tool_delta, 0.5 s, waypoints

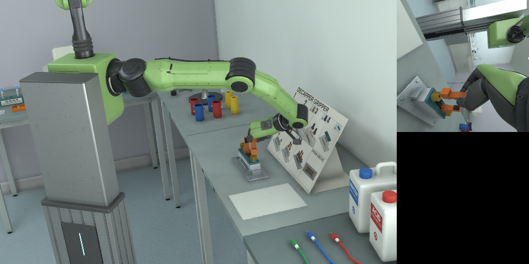R 126 826 1818, -22 66 71, -98 -15 -16, 4, tips 15 34 124, 16 60 125, 6 45 62, -10 43 56. Base. Camera 979, -4 39 92, 100 10 0

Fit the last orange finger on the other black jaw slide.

R476507547504507484496t501512496i502489496m500500500r500499501 B500500500
